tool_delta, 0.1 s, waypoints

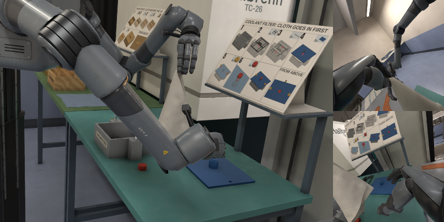R 128 365 948, -33 50 80, 93 0 37, 76, tips 17 0 124, 28 93 125, 6 93 125, -17 93 121. L 66 172 1089, -2 91 -42, 4 42 90, 0, tips 13 -43 123, 24 -49 125, 6 -51 126, -13 -48 121. Base. Camera 1366, 3 28 96, 99 -10 0

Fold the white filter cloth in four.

R500500500499500500501t500499500i500500500m500500500r500500500 L501499500500512525501t509465482i498522489m500513493r500500500 B500500500
